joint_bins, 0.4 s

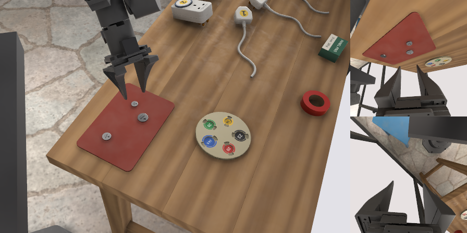R joints -24 5 103 71 90 -24, 288 -418 959, 2 0 -100, -1 100 0, 75. L joints 10 13 118 27 54 -58, 408 169 872, 18 -63 -75, 96 27 1, 40. Camera 337 -310 1447, 20 55 -81, 96 -26 6

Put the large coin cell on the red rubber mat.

128 128 128 128 128 128 255 118 114 127 151 127 117 137
